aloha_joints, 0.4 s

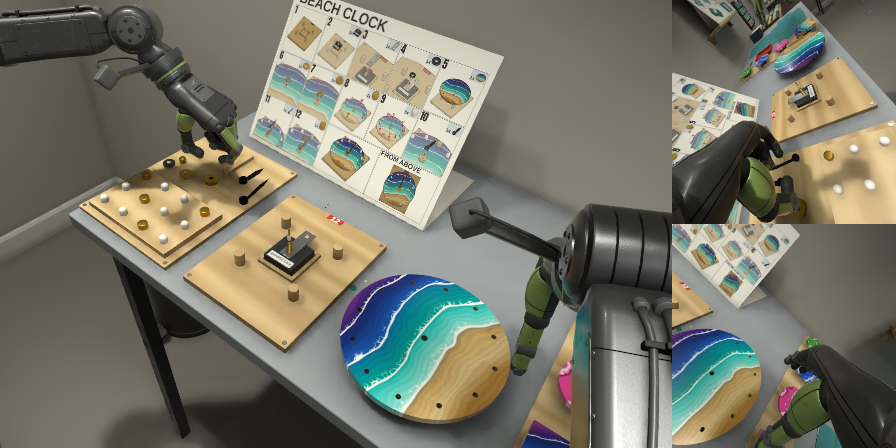R joints 96 51 -78 88 85 -71 13, 578 -241 155, -1 0 -100, 91 41 -1, 96, tips 15 -12 123, 21 106 124, 4 106 125, -13 107 122, -28 104 102. L joints 92 71 -87 100 111 -62 -32, 474 289 78, 1 -2 -100, -54 84 -2, 15, tips 17 -26 106, 17 -68 108, 7 -44 74, -10 -40 66, -21 -39 59. Torso joints 338. Base. Camera 204 -349 571, 48 56 -68, 79 -61 6
[1.610, 1.239, -1.511, 1.746, 1.937, -1.081, -0.562, 0.16, 0.017, -0.026, 0.106, 0.017, -0.068, 0.108, 0.007, -0.044, 0.074, -0.010, -0.040, 0.066, -0.021, -0.039, 0.059, 1.680, 0.889, -1.364, 1.527, 1.487, -1.240, 0.233, 1.00, 0.015, -0.012, 0.123, 0.021, 0.106, 0.124, 0.004, 0.106, 0.125, -0.013, 0.107, 0.122, -0.028, 0.104, 0.102, 0.338, 0.000, 0.000, 0.000]

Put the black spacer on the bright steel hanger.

[1.572, 1.419, -1.467, 1.684, 1.976, -1.133, -0.664, 0.16, 0.017, -0.026, 0.106, 0.017, -0.068, 0.108, 0.007, -0.044, 0.073, -0.010, -0.040, 0.065, -0.021, -0.039, 0.060, 1.680, 0.888, -1.364, 1.526, 1.487, -1.240, 0.233, 1.00, 0.015, -0.012, 0.123, 0.021, 0.106, 0.124, 0.004, 0.106, 0.125, -0.013, 0.107, 0.122, -0.028, 0.104, 0.102, 0.338, 0.000, 0.000, 0.000]
